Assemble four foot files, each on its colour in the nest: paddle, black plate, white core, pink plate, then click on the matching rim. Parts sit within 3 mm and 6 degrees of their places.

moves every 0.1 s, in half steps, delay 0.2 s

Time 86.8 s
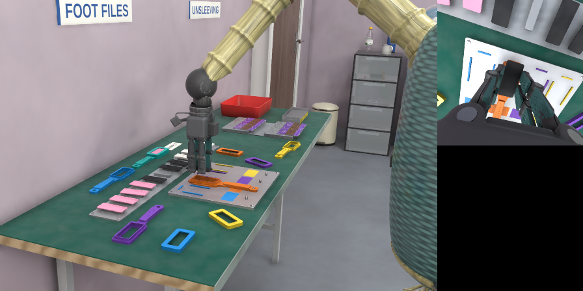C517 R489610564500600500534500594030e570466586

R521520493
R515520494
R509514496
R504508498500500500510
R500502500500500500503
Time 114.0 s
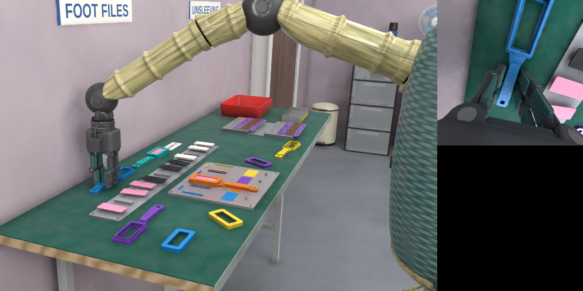C517 R422620556500600500595500468021e527503548

hold
R500496500
R500482500
R502462499500498500500
R514438496500488500500
R532428493500478500500
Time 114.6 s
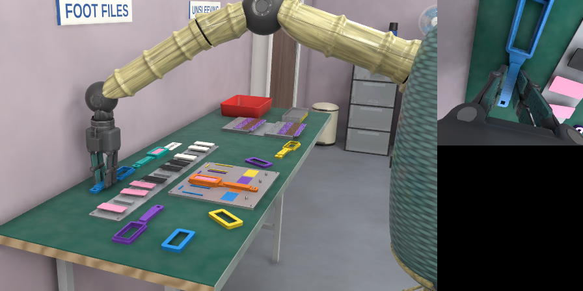C517 R422619557500600500595500468021e527502548

R569438487500464500500e550408524
R604464478500452500500e564400535
R624484474499446498500e568404536
R628494474499446498500e567418534
R628500474499446498500e565430535
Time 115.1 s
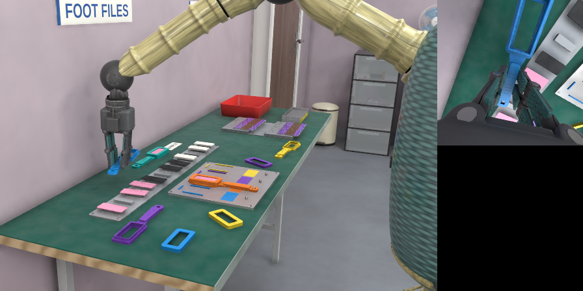C517 R436605554499600500600501494021e538481552

R631502475501446497500e565438535
R630500474501446497500e565444533
R630500472499446498500e564450531
R628500474499446498500e563454529
R625502476501446497500e559462529
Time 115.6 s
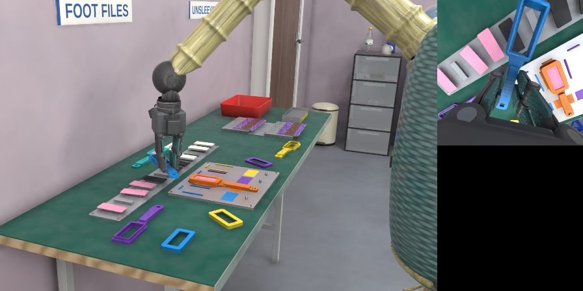C517 R471604547499600501590501543020e556461560

R610504478501446497500e549472527
R596512480498446496500
R572524486499446498500
R546534491501450497500
R522534495501466497500
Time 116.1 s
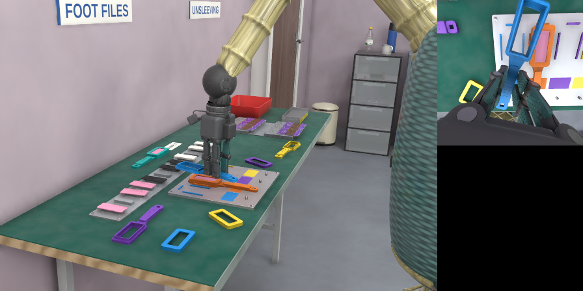C517 R503605540499600500557500582020e571451567

R505528498500486500500
R502516499500496500500
hold
hold
hold
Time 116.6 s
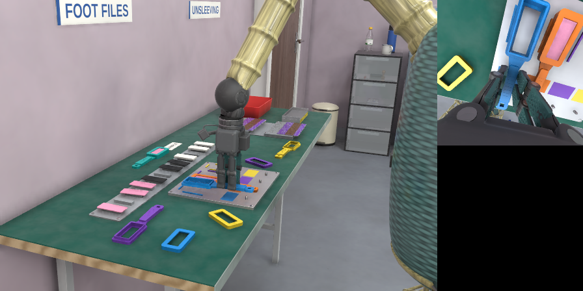C517 R509612539500600500534500594020e569454569

R495506502502500504500e498504501
R488512503501500506500e491504495
hold
hold
hold
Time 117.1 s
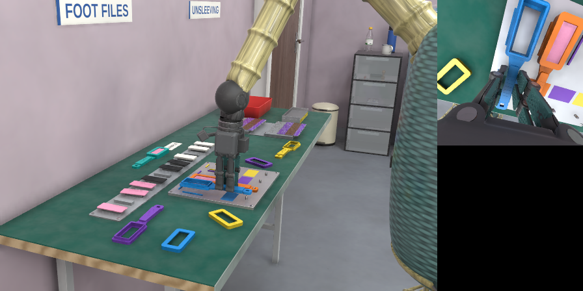C517 R508614540498600500534500594020e568455569

hold
R501512502
R501524502
R500520500
R500510500502500499513
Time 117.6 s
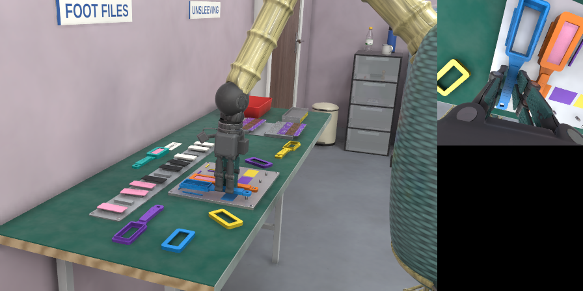C517 R508615540497600500534501594020e567455568

hold
hold
hold
R499498498
R499482498
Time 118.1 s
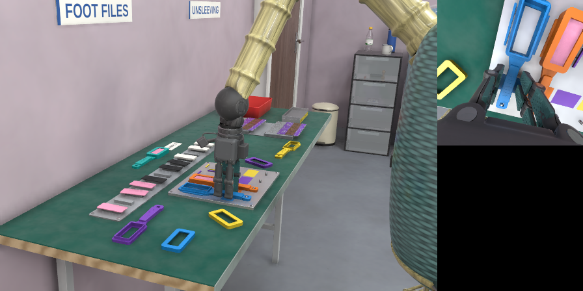C517 R508618540498600501534500594033e565456567

R496464502
R481450511
R457450521500500500505e528502540
R429466531
R411484541499502498500
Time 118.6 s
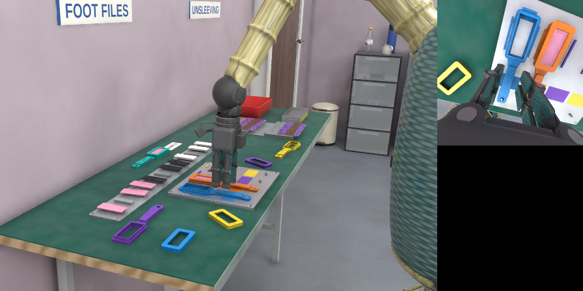C517 R505609541498600501534500594034e569454569

R403494543e471550534
R401498543
R402500545500500500500
R404502544
R409504542500500500500e462554512
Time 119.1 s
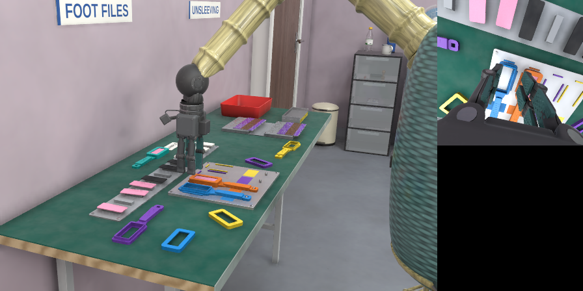C517 R480606552499600500535500594038e565464579

R418506536e465554511
R435512531
R451520522500502500500
R474524509
R492524501501500502500
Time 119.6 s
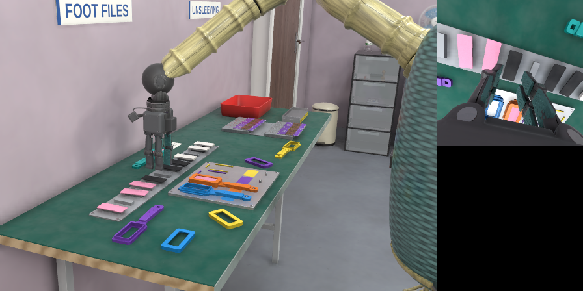C517 R458608563500600500535500594038e555479582

R500512500
hold
hold
hold
R500514500
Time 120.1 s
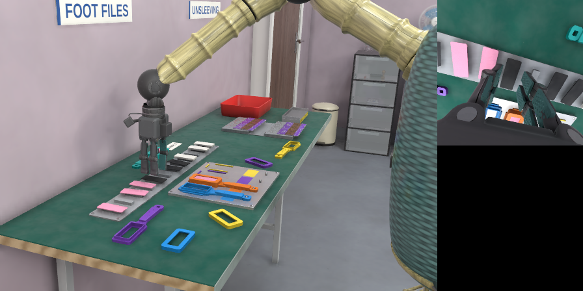C517 R456612563500600500535500594038e552483581

R500526500500498500500
R500532500
R502528499
R502518499
R500508500e498508505
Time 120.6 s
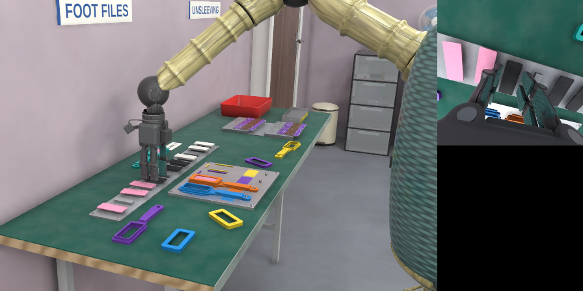C517 R456617564500600500534500594038e550486581

Re500504504
hold
R501498497500500500488
hold
R500500500
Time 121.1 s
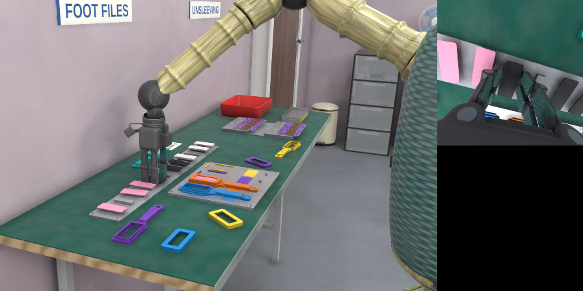C517 R456619564500600500534500594038e550487582

hold
R500498500
R500484500
R504468498
R518454490
R535450480e530454500
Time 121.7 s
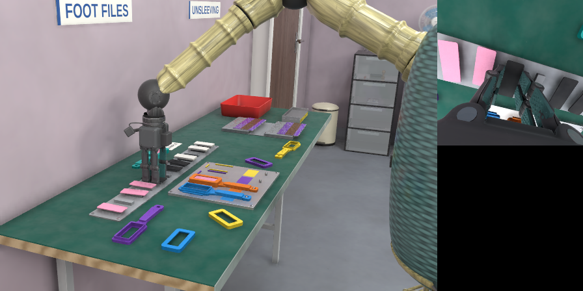C517 R456618563500600500534500594030e550486581

R558462468e537448499
R576480458e537448495
R577494456e531454491
R569500459e524462490
R559504465e518470490
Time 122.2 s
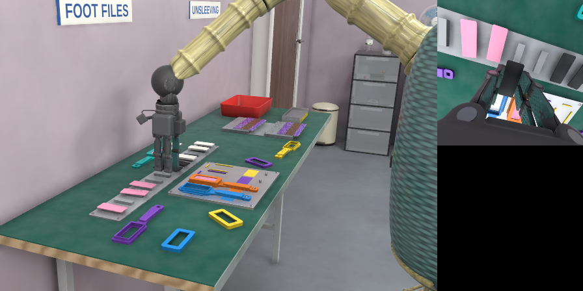C517 R468608557499600500534500594030e559473581

R546506475e511480491
R529510485e504492494
R514514492e497500497
R505510496e496504500
Re498502501
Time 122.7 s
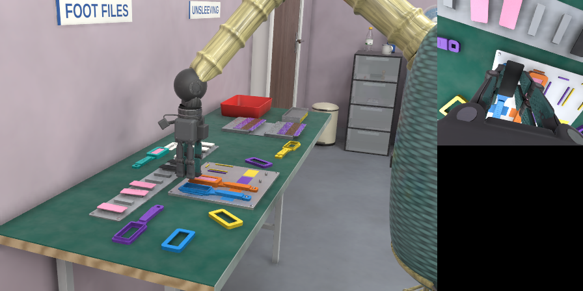C517 R482609549500600500534500594030e563466578

hold
hold
R511508495
R523516492
R523520492
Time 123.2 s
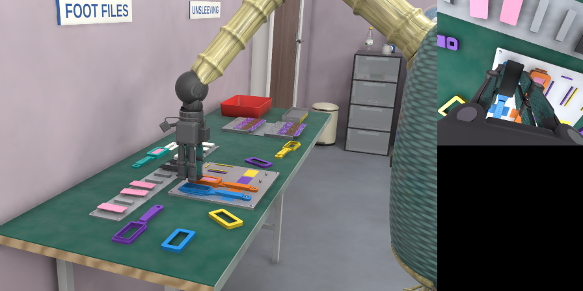C517 R483610549500600500534500594030e562466578

R517520495
R510516498
R503508501500500500510
R500502500500500500503
R500498500500500500506
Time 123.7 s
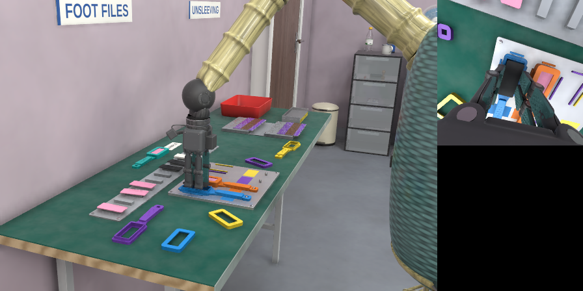C517 R488615547500600500534500594030e561466576

R500484500
R500466504e521486508
R496456526e529488522
R490458552e533496536
R484472579e532510547
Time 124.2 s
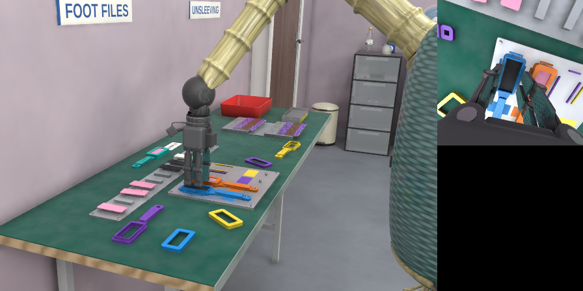C517 R487612548500600500534500594037e563465577

R481488596e528522553
R480498603e521530554
R480500605e520532550
R481500602e518532547
R481498602e517532543
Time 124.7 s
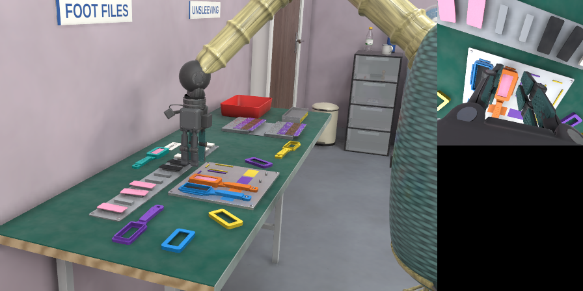C517 R483605569500600499534501594037e572468590

R481500602e513534540
R479500601e510536537
R482502593e507532530
R484504583e502532525
R486512567e498532520
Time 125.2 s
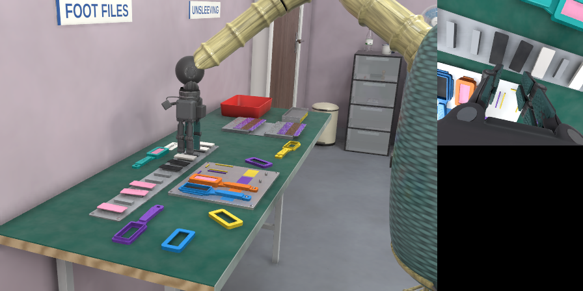C517 R478605597500600499534501594037e576478602

R489518551e496528515
R494522527e492520508
R499520507503500501500e492512501
R499512498
hold
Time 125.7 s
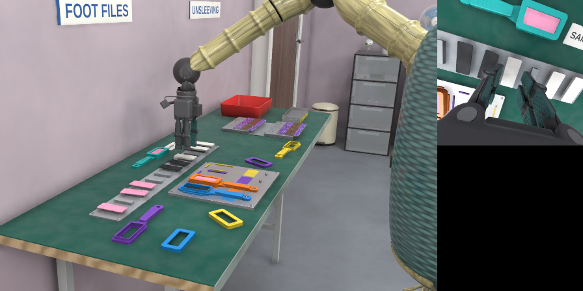C517 R475609614500600499534501594037e576486607

hold
hold
R500512500
R500524500
R500528500
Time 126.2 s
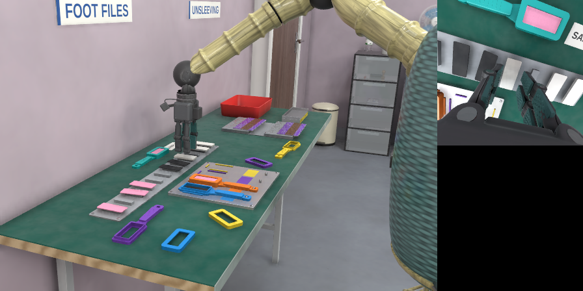C517 R475611614500600500534500594037e575487607

R499524498
R499514498
R500508500
hold
hold
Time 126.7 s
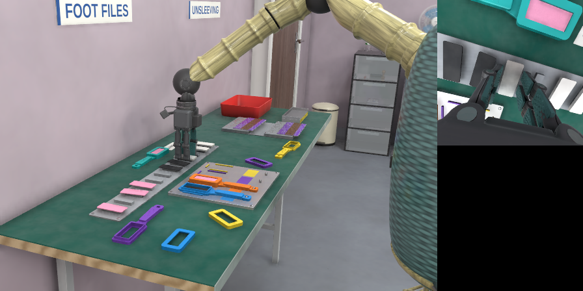C517 R475617614500600500534500594037e573490607

R499498498500500500490
hold
hold
R502500499
R502498499
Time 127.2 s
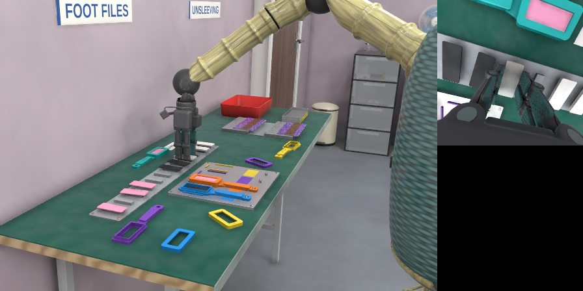C517 R475618614500600500534500594030e573490607

R500484500500500500496
R500466496
R502450480e515470494
R506444458e517462488
R509458431e507458477
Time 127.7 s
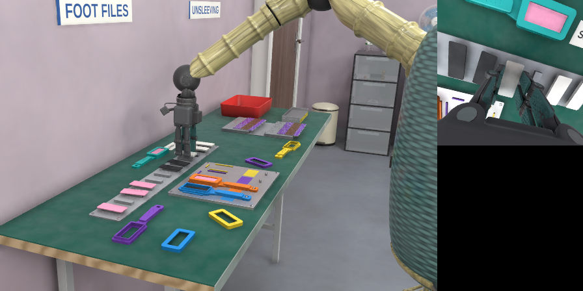C517 R475613613500600500534500594030e574488607

R510478408e494458467
R512492397e488462462
R513496394e485466461
R513498396e482470460
R513500396e479472457
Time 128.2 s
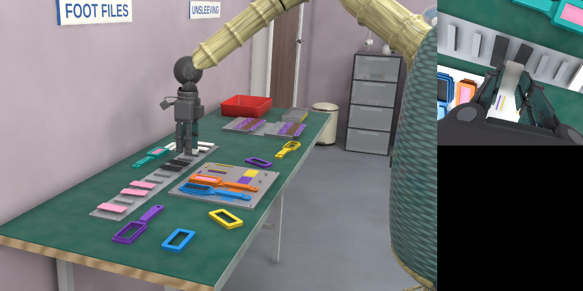C517 R478605591500600501534499594030e575476600

R513500394e478472455
R513500396e477474453
R513502405e477478453
R511504415e479484457
R508508429
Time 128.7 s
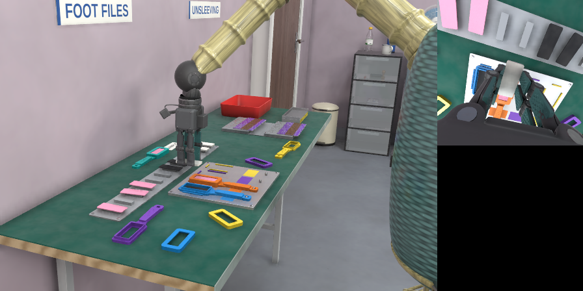C517 R481605563500600501534499594030e569468587

R507514447
R502520471
R500522491
R500514500
hold
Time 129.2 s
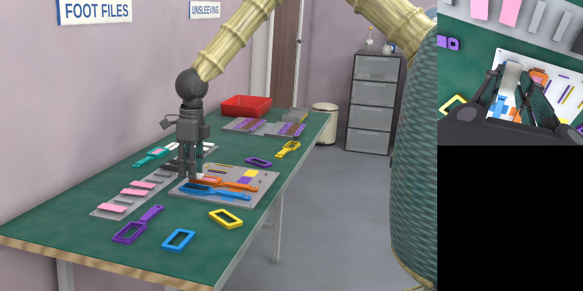C517 R483609549500600500534500594030e563465577

hold
hold
hold
R511508495
R522516490
R522520490
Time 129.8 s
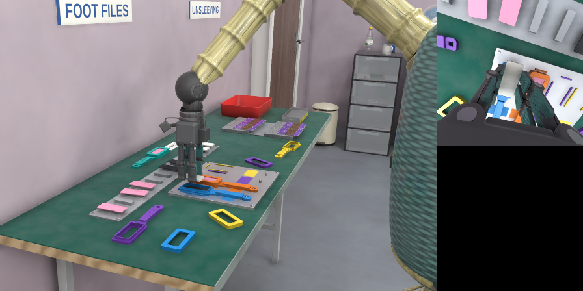C517 R483610549500600500534500594030e562466577

R516520493
R510514498
R502508499500500500510
R500502500500500500503
R500498500500500500506
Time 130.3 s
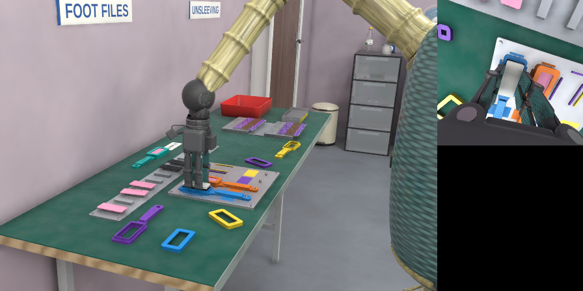C517 R487615547500600500534500594030e561466575

R500480500e513494510
R496464495
R474456481
R449460463499500498503
R425476448
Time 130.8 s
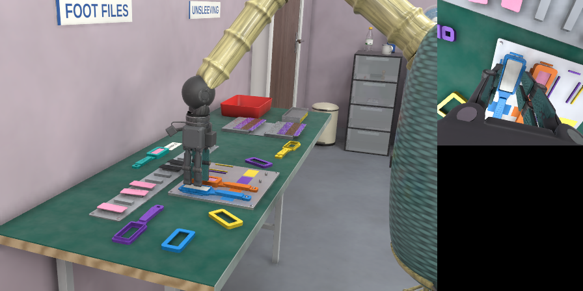C517 R487611547500600500534500594037e563465576

R414492439500500500500e445530459
R408498435e441538456
R410500435e442540453
R411500436e443542449
R410500439e444544448
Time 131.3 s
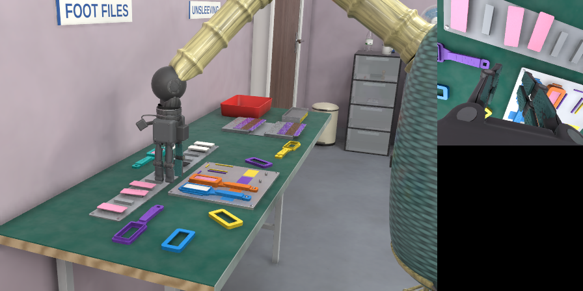C517 R467606534501600500534500594040e553470567

R415502441e447546449
R424506446501502502500e453546453
R437512456e460544459
R453520468e469538468
R475524483
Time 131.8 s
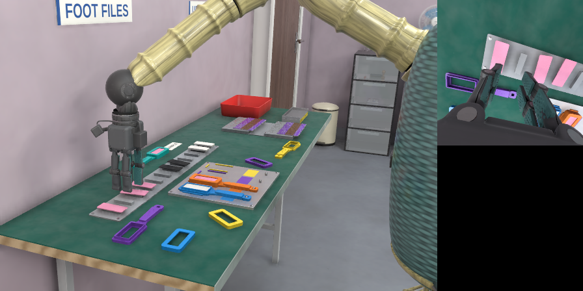C517 R444606517501600500535499594040e538482553

R491524495
R501516502
hold
hold
hold
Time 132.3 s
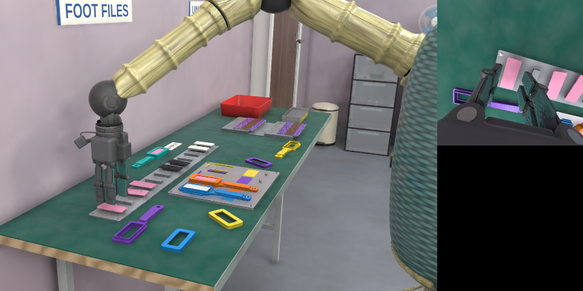C517 R437612513500600501535499594040e532489549

R500512500
R497526499498498501500
R497532499
R500526500
R502516499
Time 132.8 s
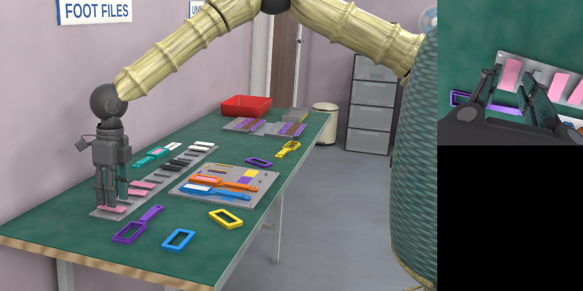C517 R437615513500600500534500594040e532491549

R500508500
hold
hold
R500498500500500500486
hold
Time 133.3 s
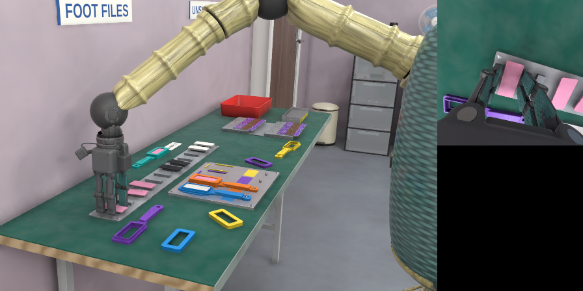C517 R437619513500600500534500594040e531493549

hold
hold
R502498499
R502482499
R503464501
R516446512
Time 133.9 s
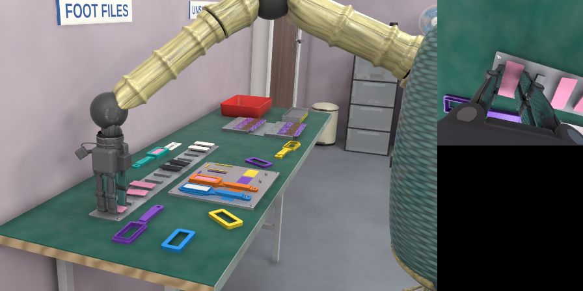C517 R437619513500600500534500594030e531493549

R535442526e535450530
R558456547e547446547
R577478562e553448556
R584492568e554452559
R586498567501500497500e553458556
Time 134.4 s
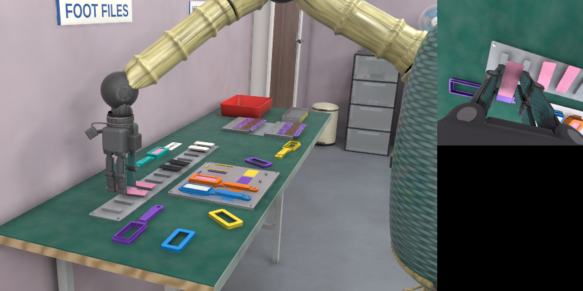C517 R445607519499600500534500594030e539482554

R586502567e554464553
R583502566e556466552
R581502565e554470548
R573502557e551474541
R560508548e540482533
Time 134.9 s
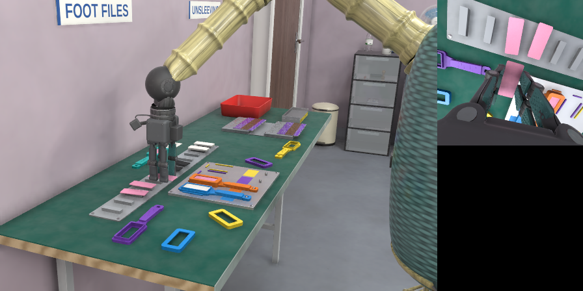C517 R468606537499600500534500594030e554470570

R547512536e526490526
R527518521
R510520509
R503516501
hold
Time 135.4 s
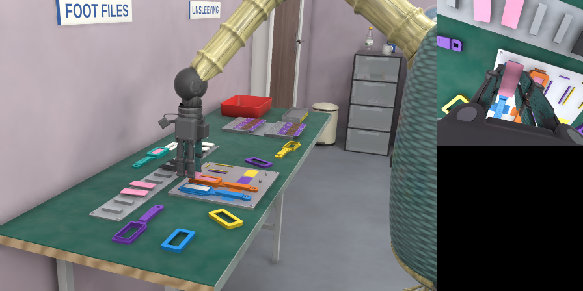C517 R483608549500600500534500594030e563466578

hold
hold
R511508495
R521516493
R521520493
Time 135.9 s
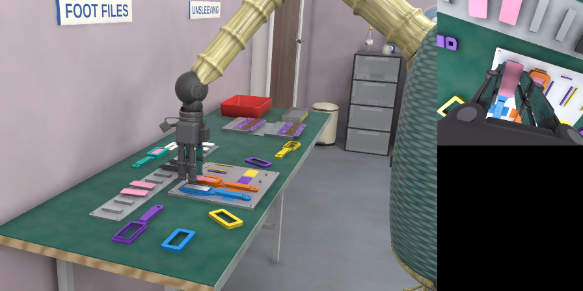C517 R483610549500600500534500594030e562467578

R516518493
R509514496
R502506499500500500510
R500502500500500500503
R500498500500500500503
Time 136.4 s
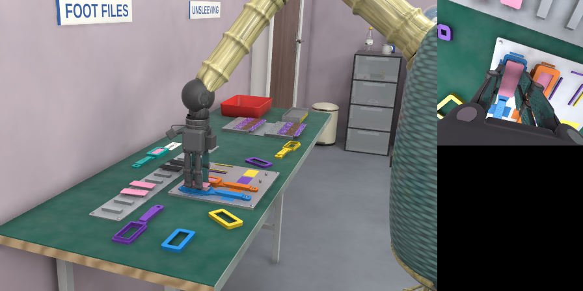C517 R487615547500600500534500594030e561466576

R500484500
R500468496500498500500
R499456477500486500500e519484503
R496456451500470500523e513488499
R493470420500454500500e494496485
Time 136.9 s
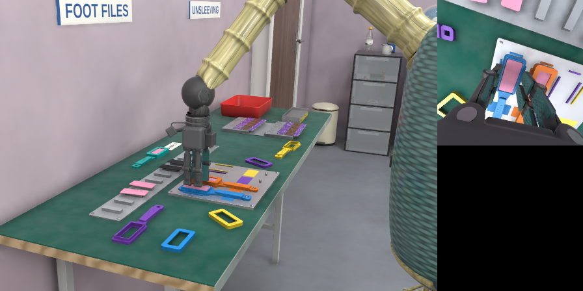C517 R487612547500600500534500594037e563465576

R491484395500444500500e475506474
R489494380500440500500e463514466
R490500378500438500500e458520464
R491502380500438500500e455522463
R491500380500438500500e456524460
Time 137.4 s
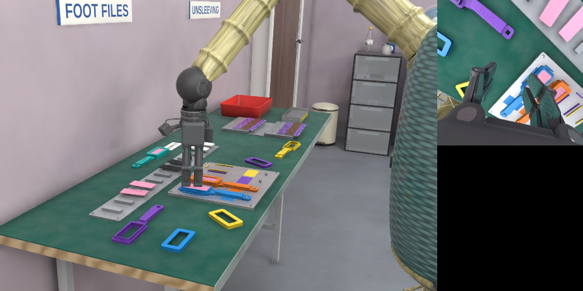C517 R485605524500600500491500600060e560464571

R490500382498438501500e456528460
R490500388498438501500e457530462
R492506403500438500500e460534467
R493512418500438500500e463538475
R494524441498440501500e467544488
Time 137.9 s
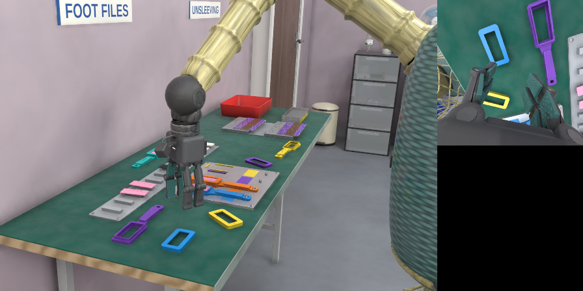C517 R483605492500600500437500577060e548471560

R497532464498444501500e471544499
R500532485500460500500
R500524496500482500500
R500512500
R500504500
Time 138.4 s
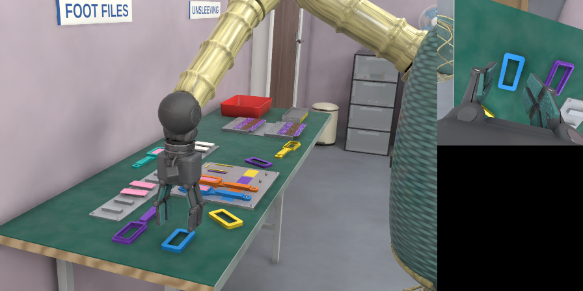C517 R481611478500600500407500536060e539482556

R500500500500500500500
hold
R500502500
R499514503
R499526503498498501500
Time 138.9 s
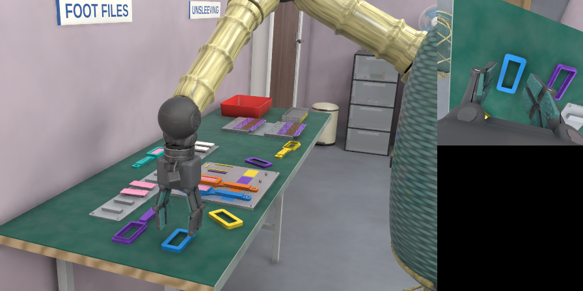C517 R481613478500600500406500533060e538483556

R498532501
R500528500
R500516500e493512499
R500508500500500500460e496508502
R500502500500500500460e498504501
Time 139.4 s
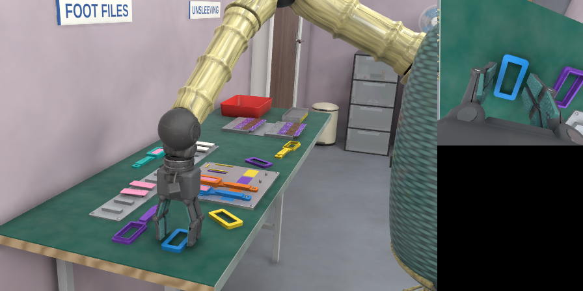C517 R481620479500600499405500532060e536486555

R500500500500500500460e499500498
R500500500500500500460
R500498500500500500490
R502484499500500500490
R501464502500502500490e512482508
